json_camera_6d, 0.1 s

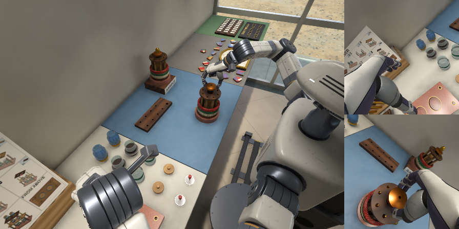R 198 -150 899, 2 68 73, -90 -30 31, 47, tips 16 15 124, 24 77 125, 6 76 125, -10 43 56, -22 42 51. L -157 199 451, 3 67 74, 80 43 -42, 96, tips 15 12 123, 21 -106 124, 4 -106 125, -13 -107 122, -28 -104 102. Base. Camera 792, -3 -67 -74
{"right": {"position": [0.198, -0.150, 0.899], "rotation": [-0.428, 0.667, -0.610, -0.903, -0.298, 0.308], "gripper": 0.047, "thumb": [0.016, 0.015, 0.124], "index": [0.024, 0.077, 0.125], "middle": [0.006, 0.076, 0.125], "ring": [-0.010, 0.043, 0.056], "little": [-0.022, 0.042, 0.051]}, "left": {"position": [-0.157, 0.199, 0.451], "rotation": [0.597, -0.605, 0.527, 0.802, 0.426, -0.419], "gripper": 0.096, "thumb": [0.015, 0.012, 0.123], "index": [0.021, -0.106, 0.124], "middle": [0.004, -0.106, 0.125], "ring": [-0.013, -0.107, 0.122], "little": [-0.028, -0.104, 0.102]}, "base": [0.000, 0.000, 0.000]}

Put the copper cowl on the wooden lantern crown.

{"right": {"position": [0.198, -0.146, 0.903], "rotation": [-0.428, 0.667, -0.609, -0.903, -0.299, 0.308], "gripper": 0.032, "thumb": [0.017, 0.030, 0.122], "index": [0.023, 0.070, 0.125], "middle": [0.006, 0.069, 0.123], "ring": [-0.010, 0.043, 0.056], "little": [-0.021, 0.042, 0.051]}, "left": {"position": [-0.157, 0.199, 0.451], "rotation": [0.597, -0.605, 0.527, 0.802, 0.426, -0.419], "gripper": 0.096, "thumb": [0.015, 0.012, 0.123], "index": [0.021, -0.106, 0.124], "middle": [0.004, -0.106, 0.125], "ring": [-0.013, -0.107, 0.122], "little": [-0.028, -0.104, 0.102]}, "base": [0.000, 0.000, 0.000]}
